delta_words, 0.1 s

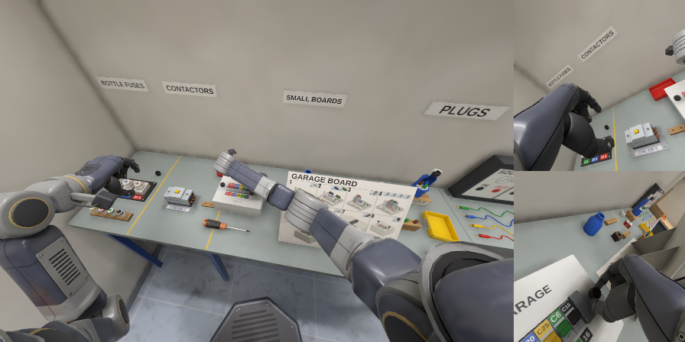R 11 628 455, 4 100 0, 98 -4 20, 7, tips 13 32 124, 16 63 124, 6 45 63, -10 42 56, -22 41 51. L -345 378 308, 0 92 39, 0 39 -92, 32, tips 15 -15 125, 15 -78 126, 7 -44 74, -10 -40 66, -22 -39 59. Base. Camera 724, 0 74 67, 100 0 0

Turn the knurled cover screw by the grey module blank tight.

R right 1 up 1 ccw 3 open 1t500499500i500501500m500499501r500499500l501499501 L right 0 tipaway 0 close 1t500500500i500500500m500500500r500500500l501500500 B500500500
